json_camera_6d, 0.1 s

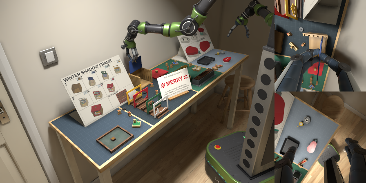R 817 -456 1755, 5 79 61, 99 6 -16, 126, tips 0 -75 146, 12 74 147, -12 74 147. L -32 -222 1514, 16 88 45, -73 -20 65, 0, tips 0 6 144, 12 -8 146, -12 -8 146. Base. Camera 1590, -9 -86 -51
{"right": {"position": [0.817, -0.456, 1.755], "rotation": [0.161, -0.606, 0.779, 0.986, 0.059, -0.157], "gripper": 0.126, "thumb": [0.000, -0.075, 0.146], "index": [0.012, 0.074, 0.147], "middle": [-0.012, 0.074, 0.147]}, "left": {"position": [-0.032, -0.222, 1.514], "rotation": [-0.664, 0.436, -0.607, -0.730, -0.202, 0.653], "gripper": 0.000, "thumb": [0.000, 0.006, 0.144], "index": [0.012, -0.008, 0.146], "middle": [-0.012, -0.008, 0.146]}, "base": [0.000, 0.000, 0.000]}

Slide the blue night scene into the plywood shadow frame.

{"right": {"position": [0.817, -0.456, 1.755], "rotation": [0.161, -0.606, 0.779, 0.986, 0.060, -0.157], "gripper": 0.126, "thumb": [0.000, -0.075, 0.146], "index": [0.012, 0.074, 0.147], "middle": [-0.012, 0.074, 0.147]}, "left": {"position": [-0.031, -0.216, 1.518], "rotation": [-0.664, 0.435, -0.608, -0.730, -0.202, 0.653], "gripper": 0.000, "thumb": [0.000, -0.008, 0.137], "index": [0.012, 0.005, 0.140], "middle": [-0.012, 0.005, 0.140]}, "base": [0.000, 0.000, 0.000]}
